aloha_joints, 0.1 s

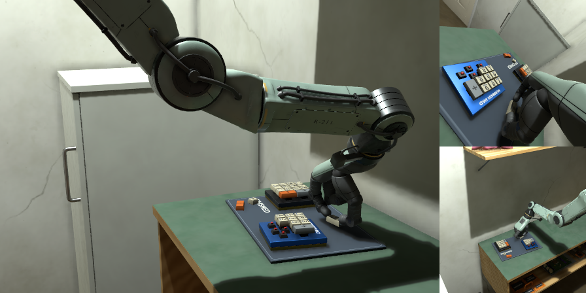R joints 11 33 50 37 -86 -108, 661 16 23, 12 0 -99, -2 100 0, 16, tips 22 31 129, 23 80 131, 8 52 79, -13 49 71. Torso joints 761. Camera 62 -713 394, 42 88 -23, 90 -44 -2
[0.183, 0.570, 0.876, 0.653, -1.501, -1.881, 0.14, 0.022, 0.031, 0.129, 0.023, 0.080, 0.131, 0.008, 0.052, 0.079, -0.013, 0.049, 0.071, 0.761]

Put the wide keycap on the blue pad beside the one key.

[0.183, 0.475, 1.086, 0.652, -1.562, -1.769, 0.01, 0.022, 0.034, 0.128, 0.023, 0.076, 0.129, 0.008, 0.053, 0.078, -0.013, 0.050, 0.069, 0.761]
